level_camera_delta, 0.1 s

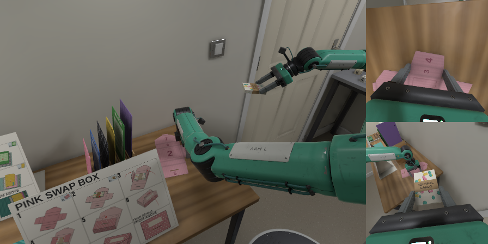R 338 476 843, -79 62 3, 4 0 100, 63. L 7 768 749, 6 100 1, 23 0 -97, 85. Base. Camera 781, -1 62 78, 100 1 0

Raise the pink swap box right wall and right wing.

R499500501500500500487 L500499499502500490496 B500500500
